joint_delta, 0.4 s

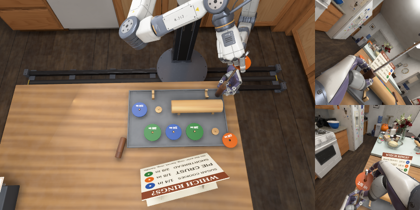R joints 81 18 -53 106 55 -91 84, 547 55 303, 2 50 -86, 100 -1 2, 39, tips 16 11 124, 15 85 125, 6 45 63, -10 43 56, -22 42 51. L joints -3 15 -23 116 -16 -18 118, 543 63 77, 56 -83 1, -83 -56 0, 21, tips 15 -32 124, 23 -68 125, 8 -68 125, -10 -43 56, -22 -42 50. Torso joints 700. Base. Camera 920 -243 880, -35 1 -94, 3 100 0

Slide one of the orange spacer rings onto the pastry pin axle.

R406534446544421571515485t501519498i501482499m500500500r500500500l500500500 L500500500494500501500485t503463482i497521492m498520491r500500500l500500500 T501 B500500500
